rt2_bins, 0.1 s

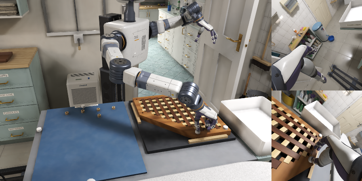R 702 -323 72, 0 -1 -100, 67 74 -1, 32, tips 14 22 125, 24 70 125, 7 70 125, -10 40 66, -21 39 59. L 448 300 279, 0 0 -100, -96 -30 0, 96, tips 15 12 123, 21 -106 124, 4 -106 125, -13 -107 122, -28 -104 102. Base. Camera 921 -1163 700, -51 72 -48, 81 58 1

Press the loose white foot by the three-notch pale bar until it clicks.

0 121 126 136 127 127 129 182 128 128 128 128 128 128 128 128 128 128 128 128 128 128 128 128 128 128 128 128 128 0 128 128 128 128 128 128 128 128 128 128 128 128 128 128 128 128 128 128
